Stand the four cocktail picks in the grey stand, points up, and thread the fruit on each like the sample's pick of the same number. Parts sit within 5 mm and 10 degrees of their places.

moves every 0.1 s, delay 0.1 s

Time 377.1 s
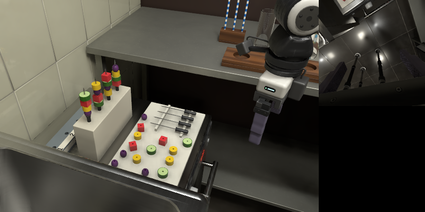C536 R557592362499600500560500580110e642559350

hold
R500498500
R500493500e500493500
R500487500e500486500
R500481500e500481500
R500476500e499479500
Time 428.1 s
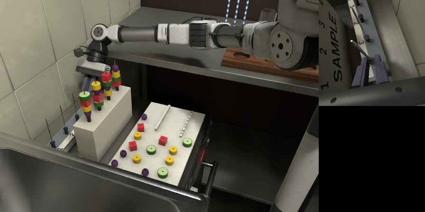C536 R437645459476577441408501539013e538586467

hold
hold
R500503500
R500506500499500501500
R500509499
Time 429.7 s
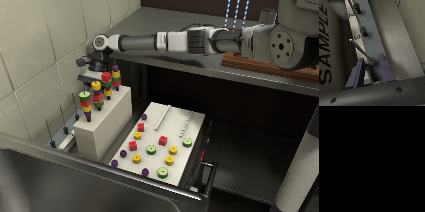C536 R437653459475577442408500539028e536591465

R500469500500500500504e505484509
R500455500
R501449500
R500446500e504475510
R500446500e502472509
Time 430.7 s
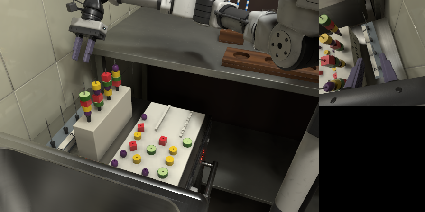C536 R439603457475578442408500539032e541569473

R527472467503497499500e523487510
R532485461503496499500e524494509
R534494459503496498500e524495508
R534500457504496498500e521496506
R535501457504496498500e519499505
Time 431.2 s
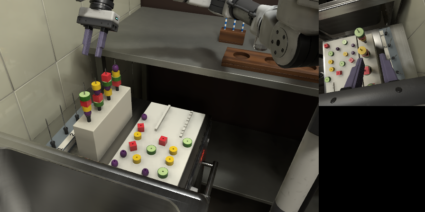C536 R454592438480582446406500534032e553562478

R535500457503495499500e516495504
R535502458503495499500e514495503
R534503458504496499500e509494503
R534506458504496499500e507496502
R533514459504496498500e503498501
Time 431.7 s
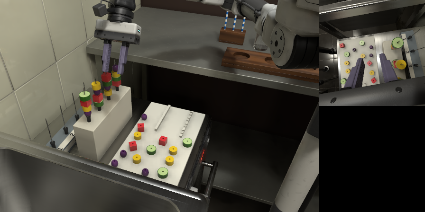C536 R473593414486586451404499527032e561559480

R531522462503496498500e501501501
R528529465503496499500
R526536469503497499500
R523541472502497499500
R520544474502498500500e493512498
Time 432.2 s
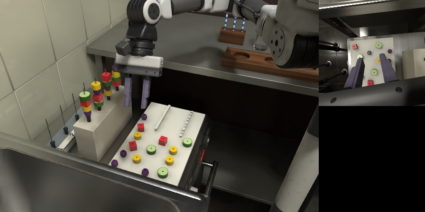C536 R488608395491590457402500520032e562561480

R520544476502498500500e491510497
R520544477502498500500
R519544476502498500500
R519544476503497499500
R519545477
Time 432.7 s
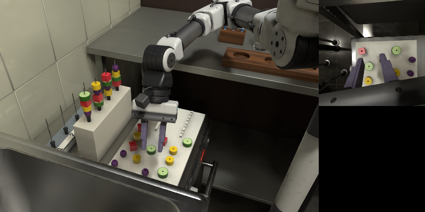C536 R498633381493591460401499516032e556569478

R518544479502498500500
R513538485e489519492
R507529492501499500500e492513493
R503516497501500500500
R501505499
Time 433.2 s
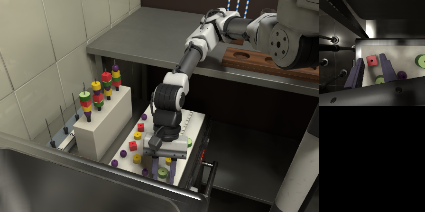C536 R505653373495592462401500513032e549581474

hold
R500500500
R500502500
R500510500
R501518500500499500500
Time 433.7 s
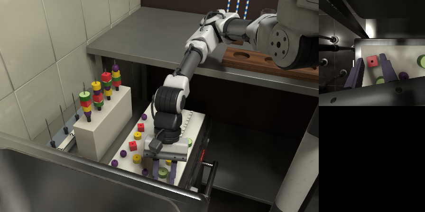C536 R505654373494593463401499514032e549582473

R501515500
R500508501
hold
hold
R500500500500500500485
hold
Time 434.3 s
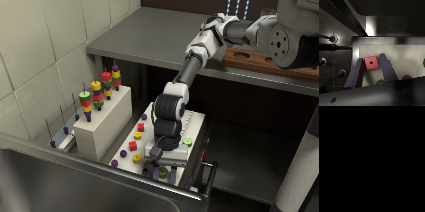C536 R505660373495593463401500513032e550585473

hold
hold
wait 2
R500497500500500500495
R500485500
R498471501
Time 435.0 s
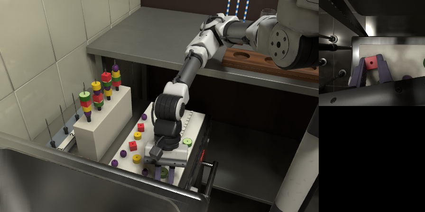C536 R506659373495593463401500513021e550585473

R491460504500501500500
R483454507
R475454510500502500500
R470456512500502500500
R468457512500502500500e492475501
